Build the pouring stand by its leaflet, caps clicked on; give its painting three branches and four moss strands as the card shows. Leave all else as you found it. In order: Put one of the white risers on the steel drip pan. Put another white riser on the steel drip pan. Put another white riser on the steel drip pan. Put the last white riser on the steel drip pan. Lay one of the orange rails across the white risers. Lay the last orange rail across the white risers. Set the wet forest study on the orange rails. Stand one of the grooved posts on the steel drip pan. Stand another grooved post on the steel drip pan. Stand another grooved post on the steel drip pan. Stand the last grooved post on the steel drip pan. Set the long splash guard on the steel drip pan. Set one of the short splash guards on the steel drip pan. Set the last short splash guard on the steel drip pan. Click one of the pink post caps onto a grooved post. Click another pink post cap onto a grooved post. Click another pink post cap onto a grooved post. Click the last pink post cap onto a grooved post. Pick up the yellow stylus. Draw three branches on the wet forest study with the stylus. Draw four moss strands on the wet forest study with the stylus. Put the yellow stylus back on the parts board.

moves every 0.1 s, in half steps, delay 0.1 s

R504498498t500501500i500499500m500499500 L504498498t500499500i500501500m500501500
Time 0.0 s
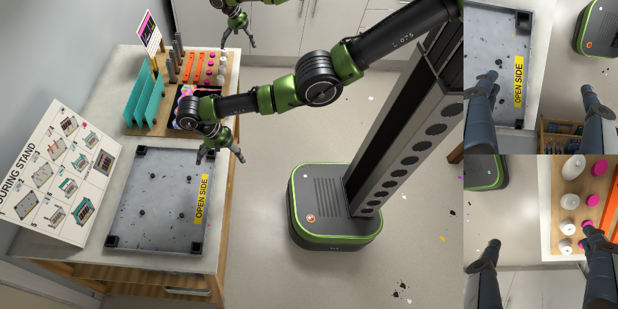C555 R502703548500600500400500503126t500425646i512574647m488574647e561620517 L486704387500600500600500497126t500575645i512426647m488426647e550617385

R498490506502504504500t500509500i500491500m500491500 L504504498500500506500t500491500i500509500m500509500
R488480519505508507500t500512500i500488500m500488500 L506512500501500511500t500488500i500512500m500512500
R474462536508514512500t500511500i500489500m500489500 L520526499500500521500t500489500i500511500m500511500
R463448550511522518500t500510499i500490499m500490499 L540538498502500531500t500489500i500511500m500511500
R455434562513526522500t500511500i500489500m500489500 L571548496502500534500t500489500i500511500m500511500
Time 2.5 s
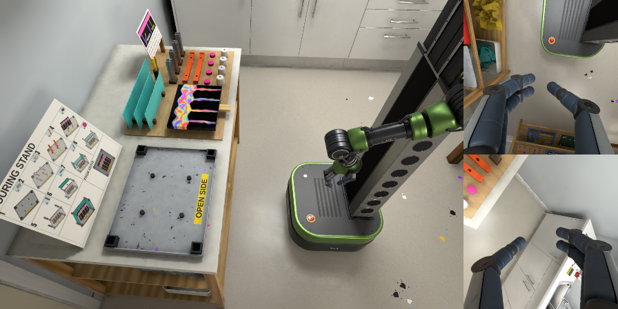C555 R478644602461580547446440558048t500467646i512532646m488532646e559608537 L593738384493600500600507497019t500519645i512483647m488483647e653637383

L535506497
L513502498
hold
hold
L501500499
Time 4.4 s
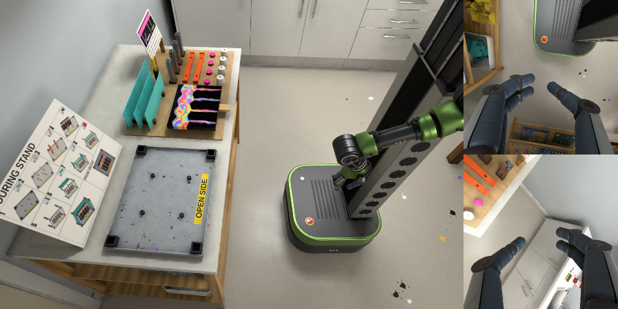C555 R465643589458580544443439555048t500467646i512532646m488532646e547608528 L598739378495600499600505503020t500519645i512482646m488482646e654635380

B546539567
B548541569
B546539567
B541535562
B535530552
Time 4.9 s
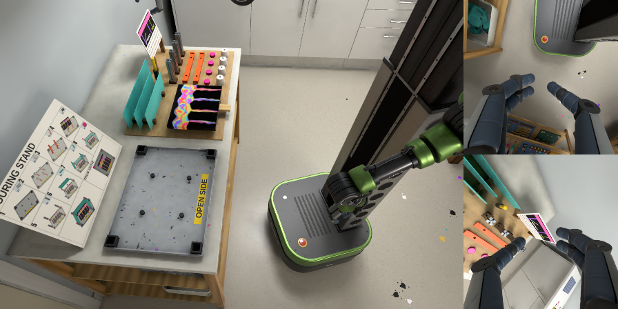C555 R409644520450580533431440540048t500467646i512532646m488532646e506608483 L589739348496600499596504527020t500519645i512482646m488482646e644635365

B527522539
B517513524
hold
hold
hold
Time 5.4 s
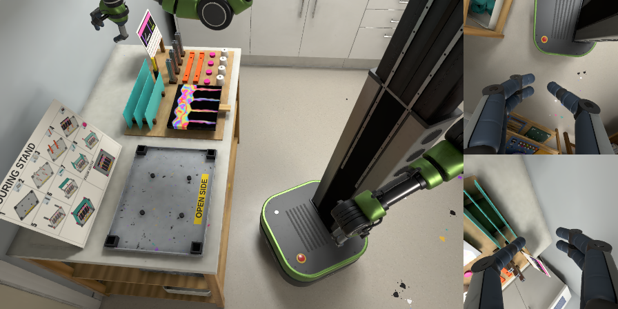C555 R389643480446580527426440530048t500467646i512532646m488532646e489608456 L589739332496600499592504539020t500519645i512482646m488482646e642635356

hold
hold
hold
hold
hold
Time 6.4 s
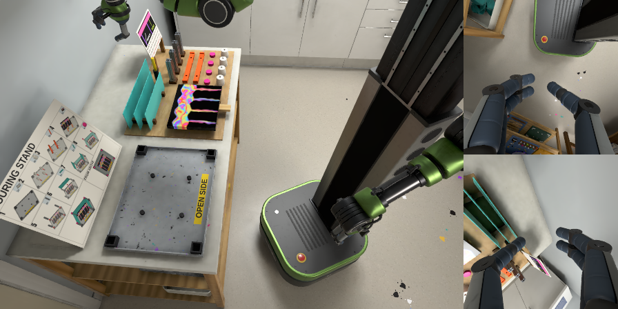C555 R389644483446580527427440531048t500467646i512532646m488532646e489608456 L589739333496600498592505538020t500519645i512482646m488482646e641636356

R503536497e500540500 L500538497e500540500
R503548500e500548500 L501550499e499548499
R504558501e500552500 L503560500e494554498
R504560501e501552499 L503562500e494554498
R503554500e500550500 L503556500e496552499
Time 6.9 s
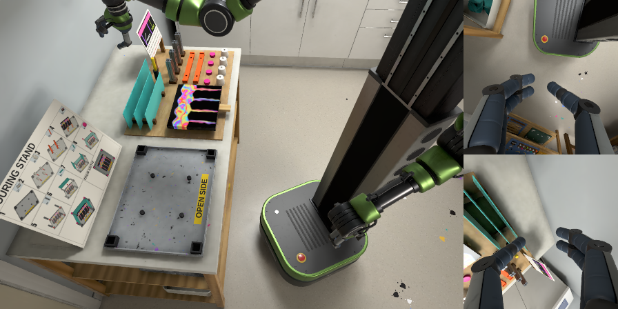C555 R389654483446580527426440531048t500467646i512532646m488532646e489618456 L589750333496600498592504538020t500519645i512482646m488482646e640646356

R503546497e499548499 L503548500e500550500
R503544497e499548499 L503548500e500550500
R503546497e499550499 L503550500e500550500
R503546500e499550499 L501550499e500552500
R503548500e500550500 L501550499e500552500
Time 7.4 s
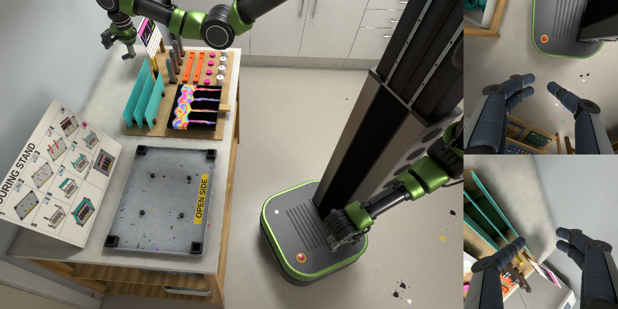C555 R389666482446580527427440531048t500467646i512532646m488532646e489630456 L589761333496600498592504538020t500519645i512482646m488482646e640657356

R503548500e500550500 L501550499e499552499
R503550500e500550500 L503552500e499552499
R504550498e500550500 L501552499e499552499
R504548498e499550499 L501550499e499552499
R503544497e499550499 L501548499e500550500
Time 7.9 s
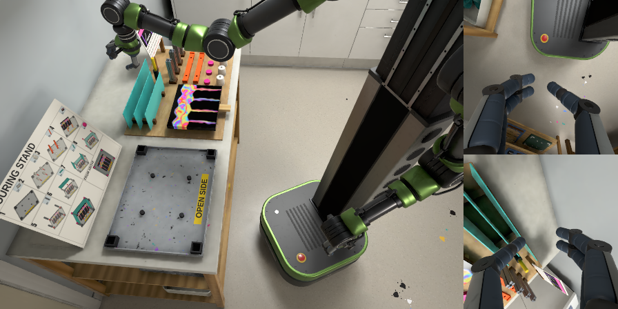C555 R389676483446580527427440531048t500467646i512532646m488532646e489639456 L589771333496600498592504538020t500519645i512482646m488482646e640666356

R501544499e499548499 L503548500e500550500
R501546499e499548499 L503550500e500550500
R503548500e500550500 L503550500e499550499
R503546500e500550500 L501548499e500550500
R503538500e497548500 L500540500e504550501
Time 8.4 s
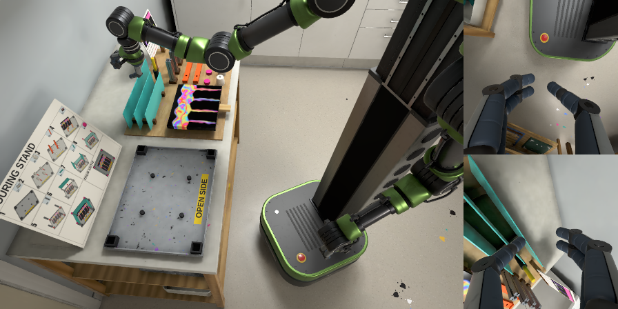C555 R389687483446580527427440531048t500467646i512532646m488532646e489650456 L589782333496600498592504538020t500519645i512482646m488482646e640677356

R503526500e497538500 L501530499e506540502
L503516500
R504502498
hold
hold
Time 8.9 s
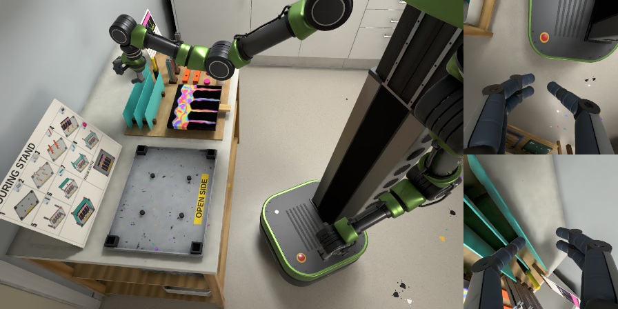C555 R389692483446580527427440531048t500467646i512532646m488532646e489657456 L589788333496600498592504538020t500519645i512482646m488482646e641684356

hold
R512500513497510500500
R526502531495522503500
R546506554490538505500
R561508567488550505500
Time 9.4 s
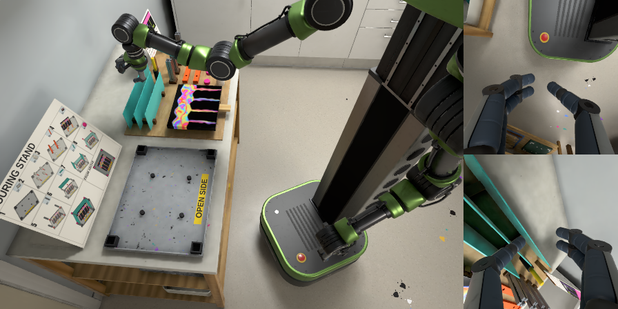C555 R391693486447580529430440538048t500467646i512532646m488532646e490658457 L589788333496600498592504538020t500519645i512482646m488482646e641684356

R571510579485560505500
R577510585483564507500
R583512584485568508500
R587512583485568508500
R590512577484568509500
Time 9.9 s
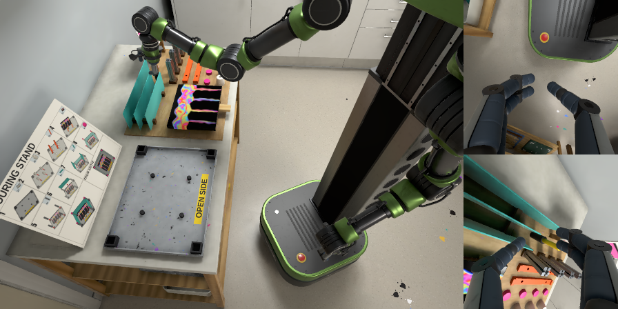C555 R407696504460582542459443571048t500467646i512532646m488532646e499665464 L589788333496600498592505538020t500519645i512482646m488482646e641684356

R593512572482568508500
R599512564481568507500
R604510555479568505500
R607510545478570504500
R608508538478570504500
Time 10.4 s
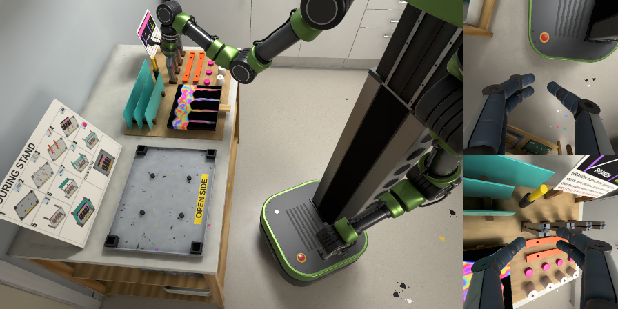C555 R429699519479587545504454589048t500467646i512532646m488532646e510673469 L589788333496600498592505538020t500519645i512482646m488482646e641684356

R611508529475570504500
R613506520472568504500
R614504510470568503500
R613502502470568503500
R613500493468568503500
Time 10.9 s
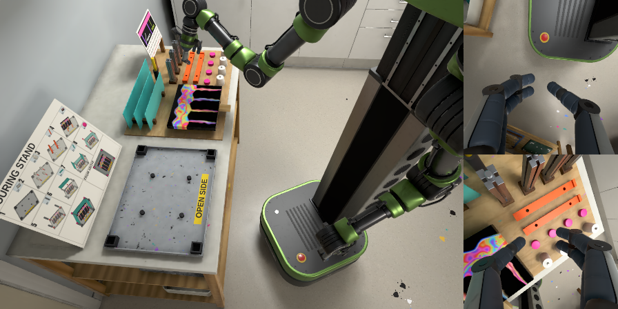C555 R456701524499595531556475579048t500467646i512532646m488532646e526681471 L589788333496600498592505538020t500519645i512482646m488482646e641684356

R611500486466568502500
R606510480465566503500
R599528476466562505500
R574556480475546504500
R547574486485528502500
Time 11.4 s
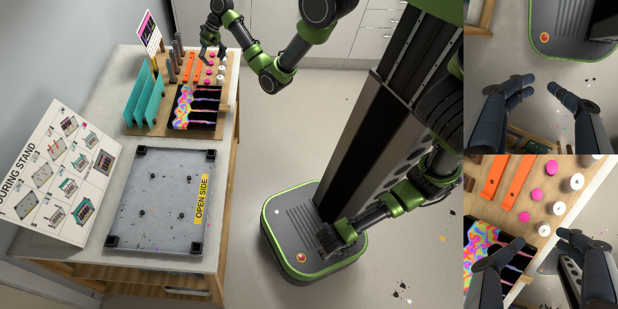C555 R476704520504600507586493551048t500467646i512532646m488532646e538686468 L589788333496600498592505538020t500519645i512482646m488482646e641684356

R522570493493512502500
R508554497
R501532499
R500516500
R501506499
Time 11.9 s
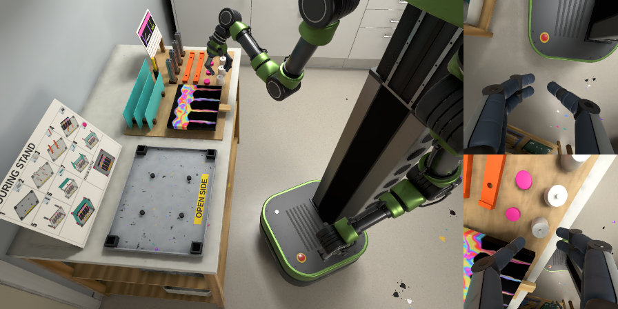C555 R480716519504600502590496544048t500467646i512532646m488532646e545689463 L589788333496600498592505538020t500519645i512482646m488482646e641684356

hold
hold
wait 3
R499500499
hold
hold
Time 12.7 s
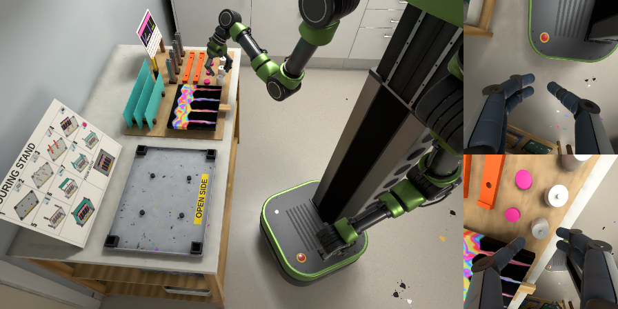C555 R480717519504600502590496544048t500467646i512532646m488532646e545689463 L589788333496600498592505538020t500519645i512482646m488482646e641684356

hold
R500512497
R499528499
R499544499
R500548500t500505499i500496500m500496500
R501544499
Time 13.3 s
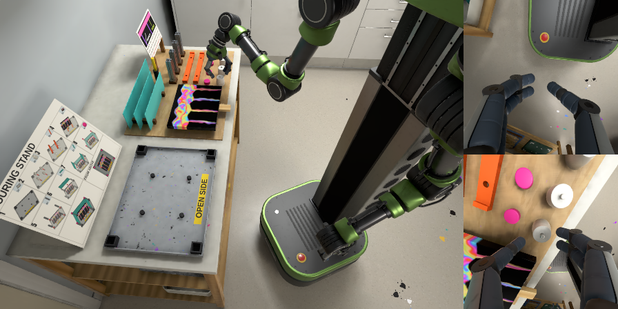C555 R480722519504600502590496544048t500467646i512532646m488532646e546690461 L589788333496600498592505538020t500519645i512482646m488482646e641684356

R501534499t500505500i500495500m500495500
R501520499t500504500i500495500m500495500
Rt500504500i500496500m500496500
Rt500505500i500496500m500496500
Ri500496500m500496500
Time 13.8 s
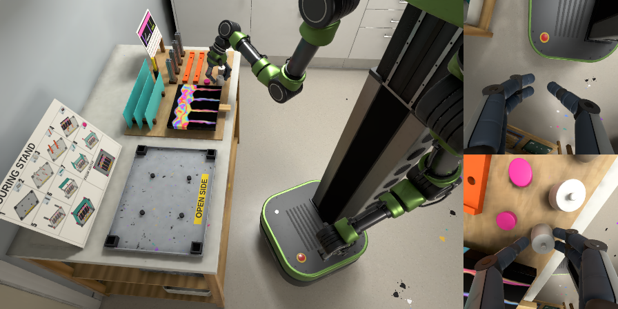C555 R479728519504600502590496544036t500473645i512526646m488526646e547690460 L589788333496600498592505538020t500519645i512482646m488482646e641684356

Rt500504500i500496500m500496500
R501494499t500501500i500499500m500499500
R503476497t500513495i500491497m500491497
R500452494t500525489i500481493m500481493
R496424483t500533483i500474490m500474490
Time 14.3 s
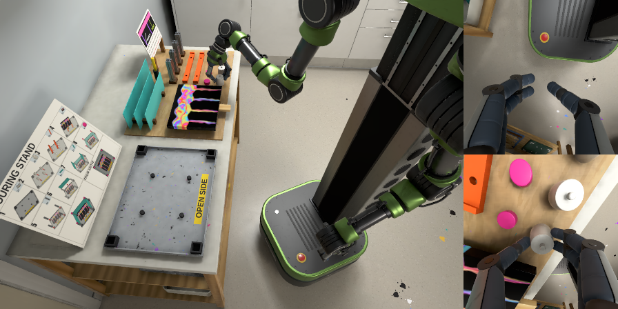C555 R480726519504600502590496544029t500477645i512523646m488524646e547690460 L589788333496600498592505538020t500519645i512482646m488482646e641684356

R490406467500498500500m500474490
R478408438500494500500t500530485i500474490
R468424410500492500500
R458452388500490500500
R455476377500490500500
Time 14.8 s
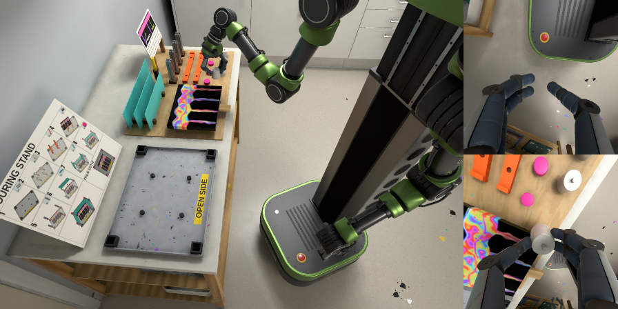C555 R474708505503600503588496547027t500479644i512523646m488524646e544690458 L589788333496600498592505538020t500519645i512482646m488482646e641684356

R454492371499488499500
R453500370499488499500
R454502371500488500500
R454504371499488501500
R454502371499488501500t500529486m500473489
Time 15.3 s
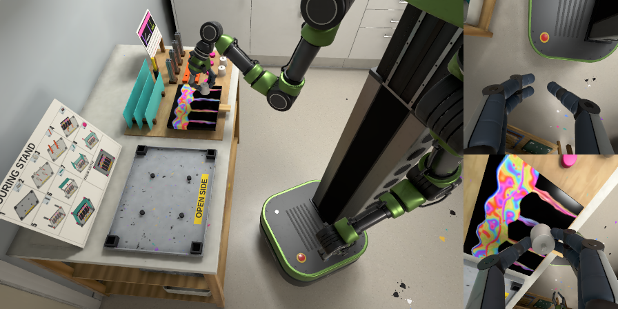C555 R465708479504600504584495554027t500479644i512523646m488524646e544691452 L589788333496600498592505538020t500519645i512482646m488482646e641684356

R453502370499488501500
R454502371499490501500
R453502372499490501500
R453502372499488501500
R453500372500488500500
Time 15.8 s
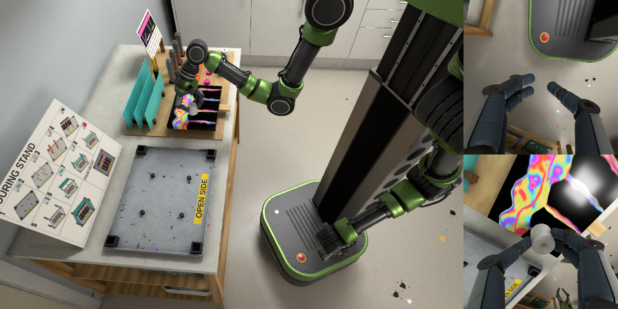C555 R453708448503600504578495562027t500479644i512523646m488523646e541691445 L589788333496600498592505538020t500519645i512482646m488482646e641684356

R454502371500488500500
R453500370499488501500
R454502371499488501500
R453500372499488501500
R454502371497488500500
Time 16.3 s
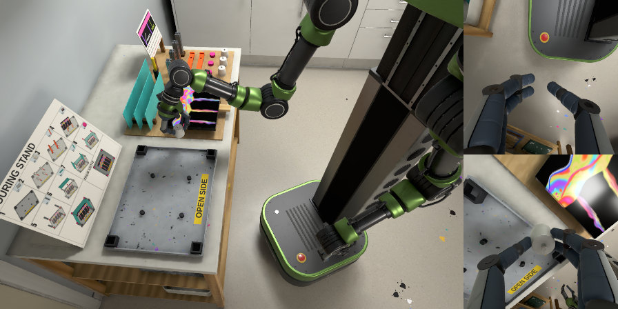C555 R443709422504600505573494568027t500479644i512523646m488523646e533689440 L589788333496600498592504538020t500519645i512482646m488482646e641684356

R454502371499488501500
R454502371499490501500
R454500374499490501500
R454500374499488501500
R453500372499488501500
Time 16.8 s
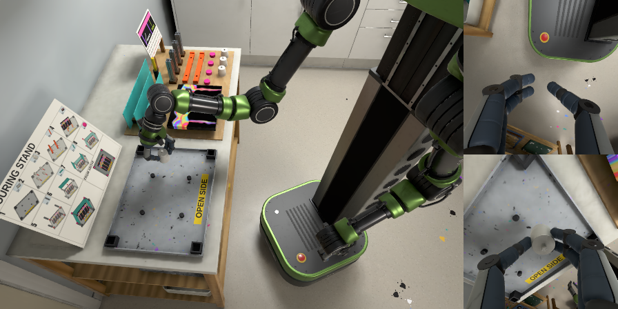C555 R432710391503600505566494575027t500479644i512523646m488523646e519682427 L589788333496600498592504538020t500519645i512482646m488482646e641684356

R453500372499488501500
R453502372499488501500
R454506374499488501500
R456512378499490501500
R461526393499492501500
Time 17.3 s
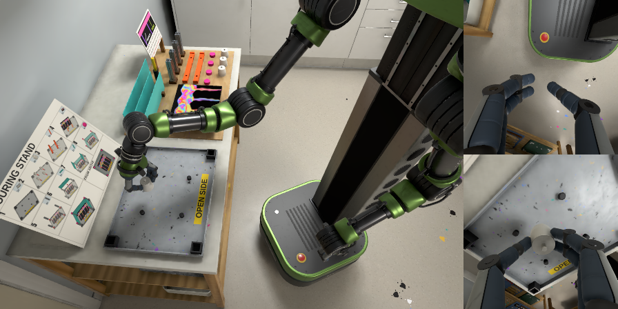C555 R421712363503600505559494580027t500479644i512523646m488523646e506669413 L589788333496600498592504538020t500519645i512482646m488482646e641684356

R470538417499492501500
R480542450
R490540478
R498532496
R501526501
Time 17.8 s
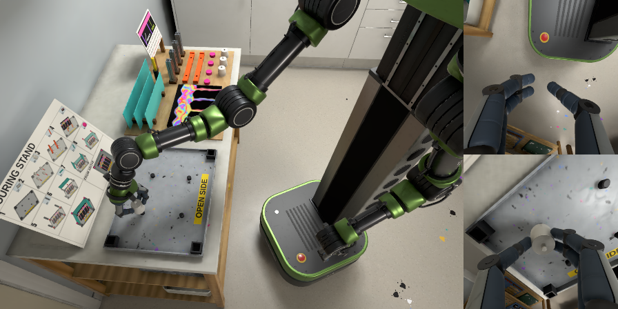C555 R417719351503600505556494583027t500479644i512523646m488523646e500661406 L589788333496600498592504538020t500519645i512482646m488482646e641684356

R502516504t500528487i500473489
R500510503
hold
hold
hold
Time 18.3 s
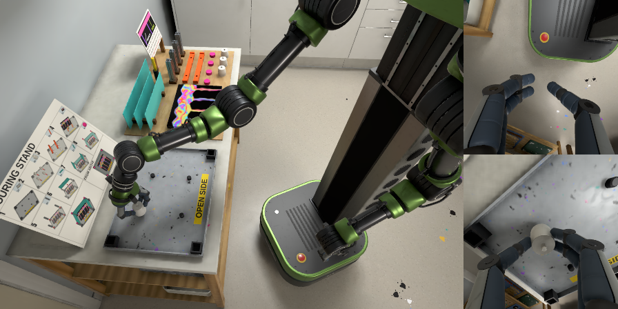C555 R417723351502600505556495583027t500479644i512523646m488523646e500661406 L589788333496600498592505538020t500519645i512482646m488482646e641684356

hold
hold
R503498503
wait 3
R503500503500500497500
R502502504502500494500
R502504504502500494500
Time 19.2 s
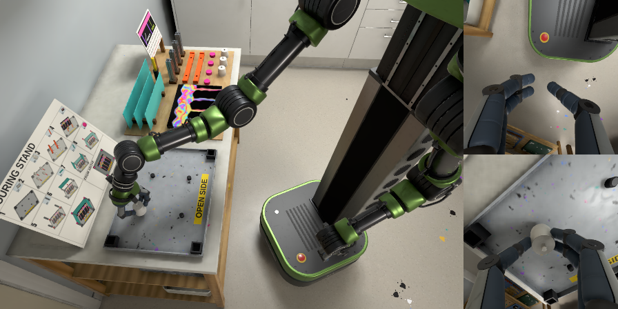C555 R417723352504600505556494582027t500479644i512523646m488523646e500660406 L589788333496600498592505538020t500519645i512482646m488482646e641684356

R501508501
R501510501t500528488m500472488
R501512501
R501512501
R501514501
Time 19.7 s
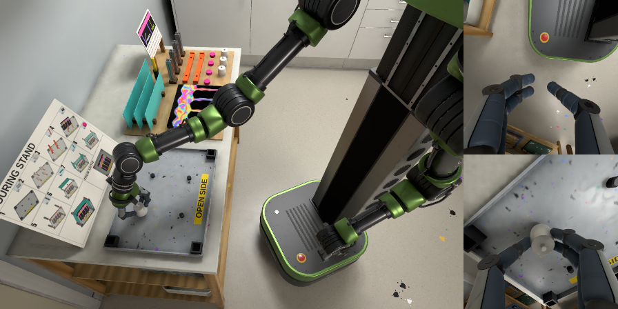C555 R417725352506600506556492582027t500478644i512522646m488523646e499659406 L589788333496600498592505538020t500519645i512482646m488482646e641684356

R503516500
R503518500
R503514500
R501506501
hold
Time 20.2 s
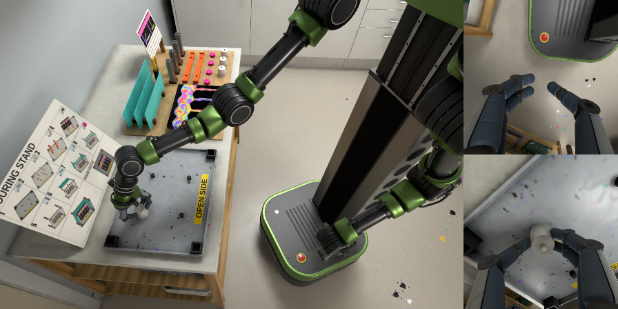C555 R417729352505600506556492582027t500478644i512522646m488523646e498658405 L589788333496600498592505538020t500519645i512482646m488482646e641684356

hold
Rt500522491i500480492m500479492
Rt500508498i500493498m500493498
Rt500499500i500501500m500501500
Rt500498500i500502500m500502500
Rt500497500i500503500m500503500
Rt500496500i500503500m500503500
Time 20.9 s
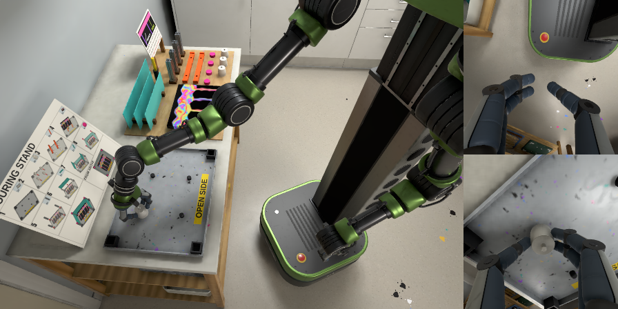C555 R417729352505600506556492582031t500476644i512525646m488525646e498658405 L589788333496600498592505538020t500519645i512482646m488482646e641684356

Rt500491500i500508500m500507500
Rt500492501i500506500
hold
hold
hold
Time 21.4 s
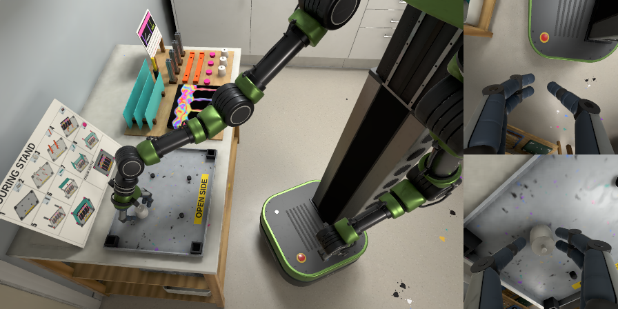C555 R417729352505600506556492582048t500467645i512532646m488532646e498658405 L589788333496600498592505538020t500519645i512482646m488482646e641684356

hold
R501494501
R501474501
R503452505
R510432522500502500500
R518424546500506500500
R530434580500510500500
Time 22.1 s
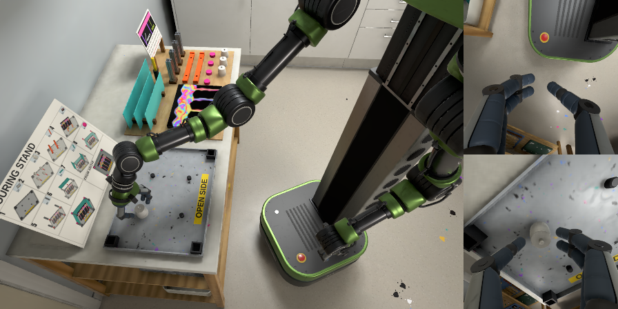C555 R417723353505600506556492582048t500467645i512532646m488533646e500660407 L589788333496600498592504538020t500519645i512482646m488482646e641684356

R540456608500514500500
R546476626500516500500
R546488632500516500500
R547492633501516499500
R549494632501516499500
